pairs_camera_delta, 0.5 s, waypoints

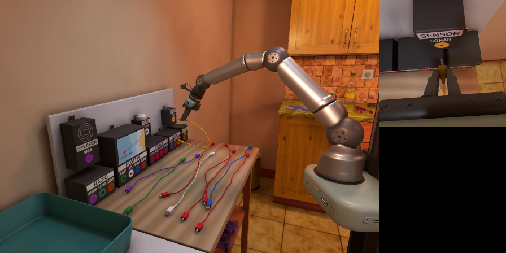R -32 -45 1307, -45 79 42, 40 -24 89, 14. Base. Camera 454, -1 -97 -26

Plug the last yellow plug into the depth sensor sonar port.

position x=-7 y=+0 z=+3 rotation rx=+0.2 ry=+0.0 rz=+0.0 grip=-14 | base forward=+0 left=+0 turn_left=+0.0
